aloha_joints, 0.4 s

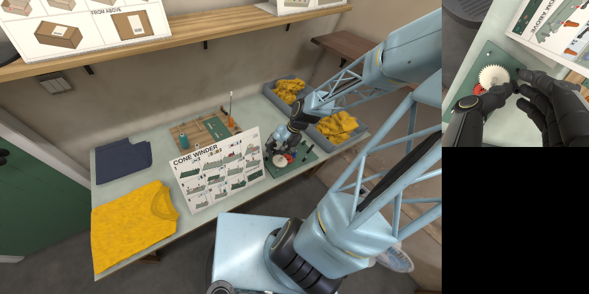R joints 36 17 30 134 -2 28 -67, 518 -28 915, 7 13 -99, 46 88 15, 9, tips 0 -16 175, 30 13 177, 0 16 179, -30 13 177. Torso joints 453. Base. Camera 13 209 1595, 59 5 -81, 9 -100 0
[0.621, 0.301, 0.532, 2.344, -0.034, 0.481, -1.175, 0.06, 0.000, -0.016, 0.175, 0.030, 0.013, 0.177, 0.000, 0.016, 0.179, -0.030, 0.013, 0.177, 0.453, 0.000, 0.000, 0.000]

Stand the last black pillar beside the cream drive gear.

[0.780, 0.272, 0.634, 2.409, -0.035, 0.513, -1.531, 0.00, 0.000, -0.013, 0.174, 0.030, 0.013, 0.177, 0.000, 0.010, 0.176, -0.030, 0.012, 0.177, 0.453, 0.000, 0.000, 0.000]
